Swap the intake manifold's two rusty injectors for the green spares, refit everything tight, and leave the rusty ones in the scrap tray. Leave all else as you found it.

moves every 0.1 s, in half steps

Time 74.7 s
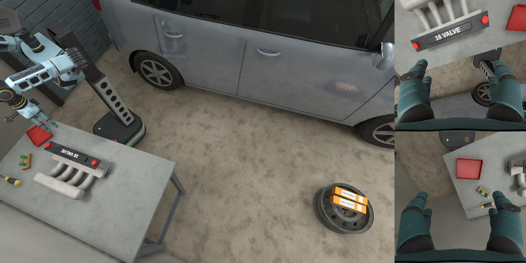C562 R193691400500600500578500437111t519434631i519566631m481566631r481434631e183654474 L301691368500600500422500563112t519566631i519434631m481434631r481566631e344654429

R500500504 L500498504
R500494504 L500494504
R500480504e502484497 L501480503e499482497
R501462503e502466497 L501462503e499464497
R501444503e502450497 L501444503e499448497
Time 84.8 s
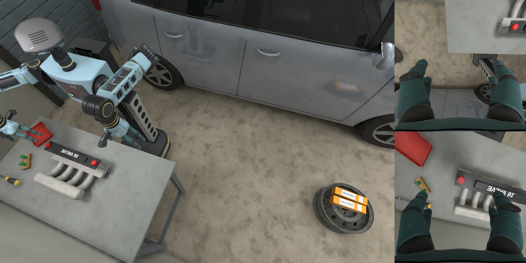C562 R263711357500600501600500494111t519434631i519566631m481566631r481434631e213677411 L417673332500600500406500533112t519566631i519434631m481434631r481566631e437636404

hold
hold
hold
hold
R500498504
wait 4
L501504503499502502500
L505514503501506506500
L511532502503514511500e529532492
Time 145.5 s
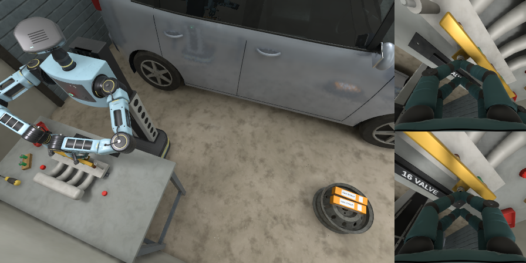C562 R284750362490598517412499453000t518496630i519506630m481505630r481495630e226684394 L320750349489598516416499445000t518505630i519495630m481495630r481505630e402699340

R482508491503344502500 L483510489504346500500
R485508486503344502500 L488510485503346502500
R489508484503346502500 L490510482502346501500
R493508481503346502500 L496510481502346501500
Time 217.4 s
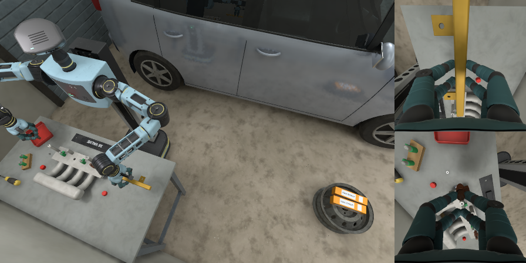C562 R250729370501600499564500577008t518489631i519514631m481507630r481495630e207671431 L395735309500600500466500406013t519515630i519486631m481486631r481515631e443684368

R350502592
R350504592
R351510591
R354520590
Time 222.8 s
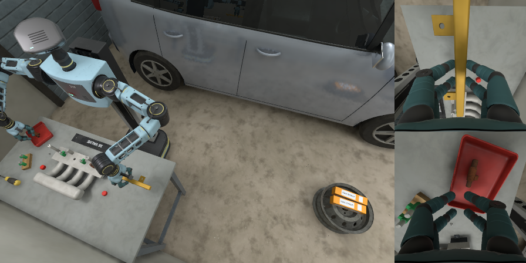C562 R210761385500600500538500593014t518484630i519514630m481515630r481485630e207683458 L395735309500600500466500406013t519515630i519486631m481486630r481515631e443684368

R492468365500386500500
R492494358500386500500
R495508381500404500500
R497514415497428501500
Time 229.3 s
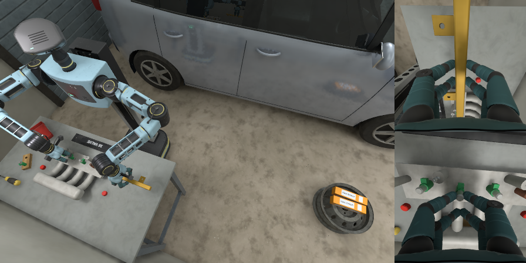C562 R292756344500600500597500474008t518487631i519512631m481506630r481494630e234675388 L395735309500600500466500406013t519515631i519486631m481486630r481515631e443684368

hold
R498504503
hold
hold
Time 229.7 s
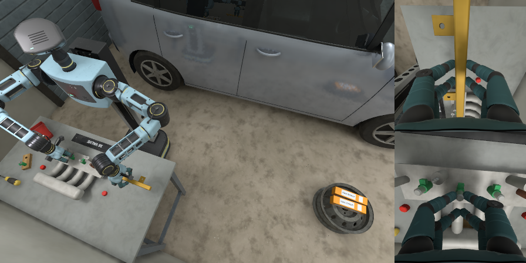C562 R292757344500600500597500474008t518487631i519512631m481506630r481494630e234676388 L395735309500600500466500406013t519515631i519486631m481486630r481515631e443684368

hold
R499504502
R499510502
R499514502
R499514502t500505498i500490496m500492496r500508496
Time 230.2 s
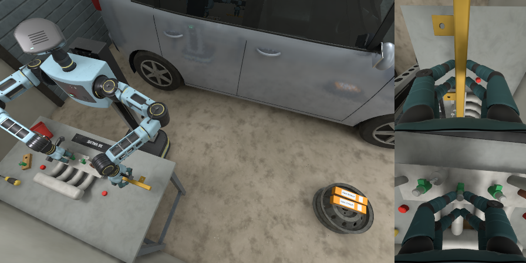C562 R292759344500600500597500474008t518487631i519512631m481506630r481494630e234676387 L395735309500600500466500406013t519515631i519486631m481486630r481515631e443684368

Rt500502500i500497499m500497499r500503499
R498504503t500499500i500501500m500501500r500499500
Rt500497500i500503500m500503500r500497500
Rt500495500i500505500m500505500r500495500
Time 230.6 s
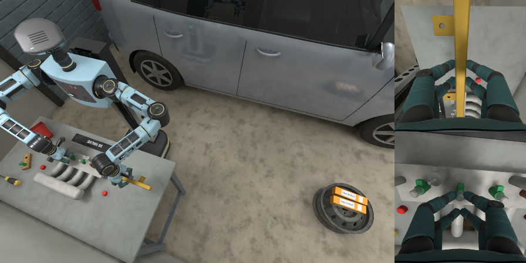C562 R292760344500600500597500474012t518486631i519514631m481507631r481492631e234677387 L395735309500600500466500406013t519515631i519486631m481486630r481515631e443684368

Rt500494500i500506500m500510500r500491500
Rt500498500i500503500r500491500
hold
hold
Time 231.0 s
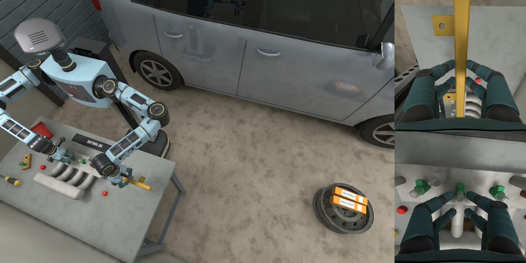C562 R292760344500600500597500474020t518481631i519518631m481516631r481484631e234677387 L395735309500600500466500406013t519515631i519486631m481486630r481515631e443684368

hold
R501478503501488498500m500501500
R504456500501474498500
R524432496499446494500
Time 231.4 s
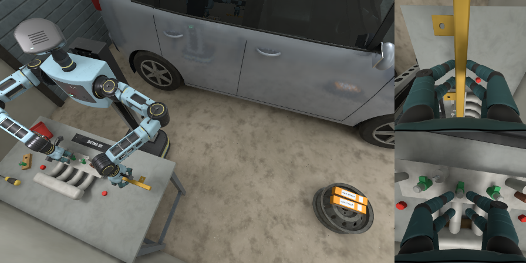C562 R292756344501600500598499483020t518482631i519518631m481518631r481482631e234676388 L395735309500600500466500406013t519515631i519486631m481486630r481515631e443684368

R546422491497420493500
R579436483495396492500
R605458476494382491500
R624484472491374492500
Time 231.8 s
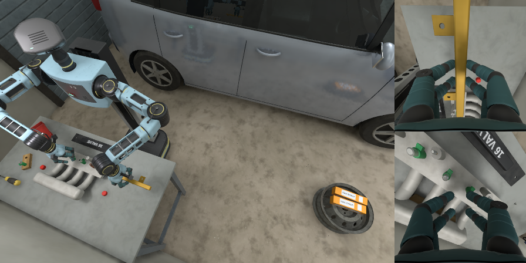C562 R306746341505600500591495541020t518482631i519518631m481518631r481482631e240674384 L395735309500600500466500406013t519515631i519486631m481486630r481515631e443684368

R630498470489372491500
R626512473486374491500
R616522476485380490500
R591528484486402491500
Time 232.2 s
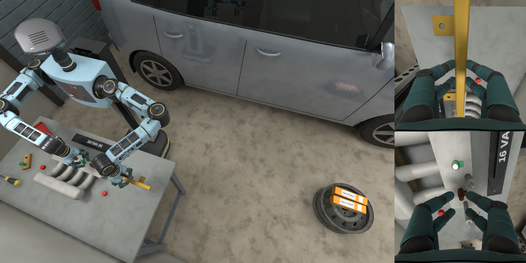C562 R327748336511599499541496591020t518482631i519518631m481518631r481482631e255678377 L395735308500600500466500406013t519515631i519486631m481486630r481515631e443684368

R561530489488428493500
R531522496490458496500
R512512500
hold
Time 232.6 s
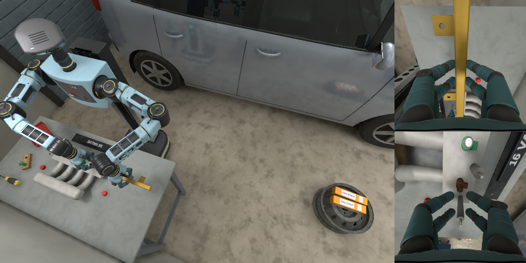C562 R333752335513599498518500598020t518482631i519518631m481518631r481482631e261682376 L395735309500600500466500406013t519515631i519486631m481486630r481515631e443684368

hold
hold
R499514502
R499528502
R499538502
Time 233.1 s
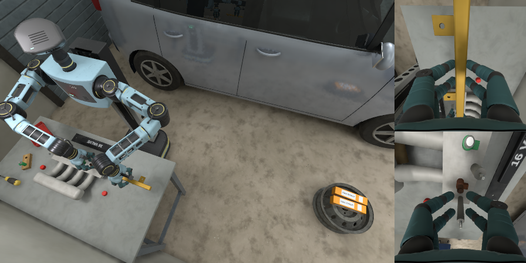C562 R333754335513599498518500598020t518482631i519518631m481518631r481482631e262683376 L395735309500600500466500406013t519515631i519486631m481486630r481515631e443684368

R498538503t500504500i500495500m500495500r500504500
R500528504
Rt500504500
Rt500504500i500495500m500495500r500504500
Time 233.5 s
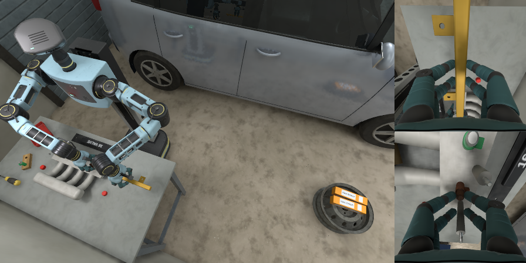C562 R333759335513599498518500598012t518486631i519514631m481514631r481486631e263686376 L395735309500600500466500406013t519515631i519486631m481486630r481515631e443684368

Rt500504500i500495500m500495500r500504500
Rt500499500i500501500r500504500
Ri500501500m500495500r500504501
Rm500495500r500504500
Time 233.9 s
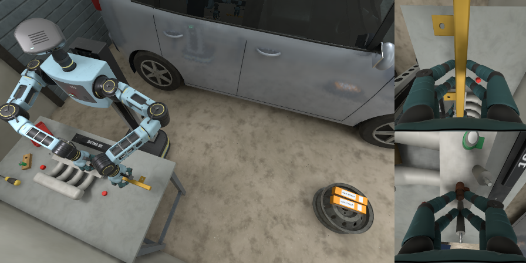C562 R333759335513599498518500598012t518486631i519514631m481509631r481490631e263686376 L395735309500600500466500406013t519515631i519486631m481486630r481515631e443684368

Rm500495500r500504500
R498498503t500501500i500498500m500499500r500501500
Rt500504499i500493498m500495498r500505498
Rt500506498i500491496m500493496r500507496
Rt500504498i500493497m500495497r500506497
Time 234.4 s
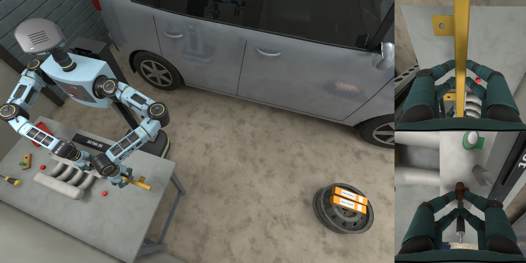C562 R333759335513599498518500598009t518487631i519512631m481505631r481493630e263686376 L395735309500600500466500406013t519515631i519486631m481486630r481515631e443684368

Rt500504499m500495498
Rm500495498r500506498
Ri500493498
hold
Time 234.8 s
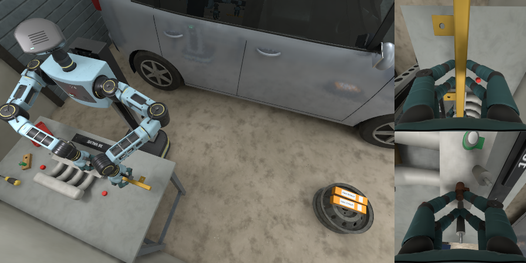C562 R333759335513599498518500598009t518487631i519512631m481506631r481493631e262686376 L395735309500600500466500406013t519515631i519486631m481486630r481515631e443684368

Rt500505498m500494497
Rr500507497
R498494503i500492497m500493497
R498486503
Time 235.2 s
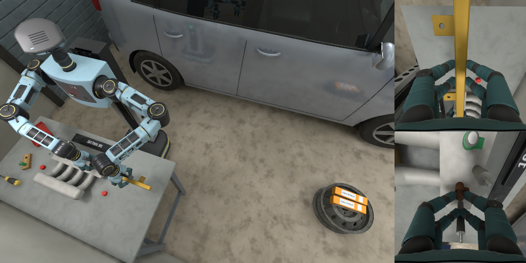C562 R333759335513599498518500598009t518487631i519512631m481505630r481493631e262686376 L395735309500600500466500406013t519515631i519486631m481486630r481515631e443684368

R495462504t500505498i500491496
R490430508r500508497
R475400517501502498500m500492496
R449382532501506498500t500506498i500490496r500509496
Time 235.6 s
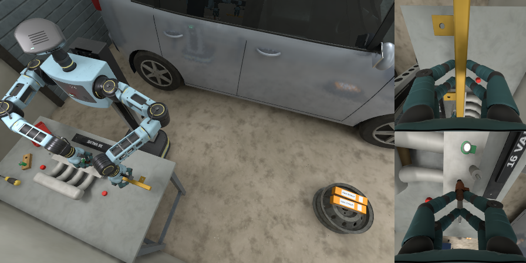C562 R331747336514599497518500598009t518487631i519512631m481505630r481493631e259681376 L395735308500600500466500406013t519515631i519486631m481486630r481515631e443684368

R421388550500510500500t500507497i500489495m500490495r500510495e409434535
R392410567500514500500t500508497i500488495m500489495r500511495e390442551
R372438580502516501500i500487495m500488494r500512494
R358464588502518501500
